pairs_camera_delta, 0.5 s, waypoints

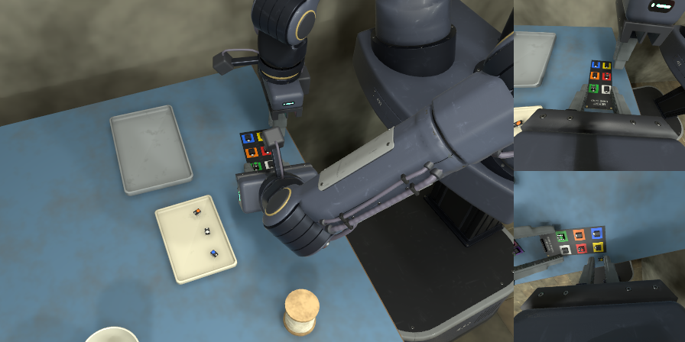R 33 -77 927, -1 61 79, -20 -78 60, 17. L 12 -4 881, -18 -29 94, 98 -15 13, 42. Camera 1511, 1 -61 -79

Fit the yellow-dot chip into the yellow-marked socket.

R: position x=+1 y=+4 z=+8 rotation rx=+0.4 ry=+0.1 rz=-0.4 grip=-17 | L: position x=+2 y=+7 z=+8 rotation rx=-1.6 ry=+0.7 rz=+0.2
